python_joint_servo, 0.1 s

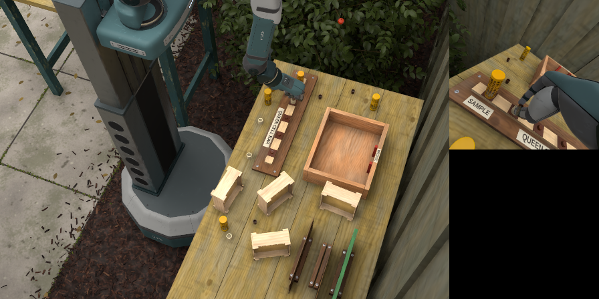R joints -14 74 115 -48 16, 475 131 60, 0 17 -98, 100 3 0, 0, tips 15 36 124, 16 57 125, 6 44 70. Torso joints 940. Camera 800 -906 1662, -25 42 -87, 92 39 -8
arm.servo_j([-0.252, 1.300, 2.015, -0.838, 0.285])
arm.gripper.move(0.000)
arm.move_thumb(0.015, 0.036, 0.124)
arm.move_index(0.016, 0.057, 0.125)
arm.move_middle(0.006, 0.044, 0.070)
torso.move(0.940)

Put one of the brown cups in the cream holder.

arm.servo_j([-0.251, 1.314, 2.005, -0.842, 0.283])
arm.move_thumb(0.016, 0.049, 0.119)
arm.move_index(0.018, 0.044, 0.121)
arm.move_middle(0.006, 0.044, 0.067)
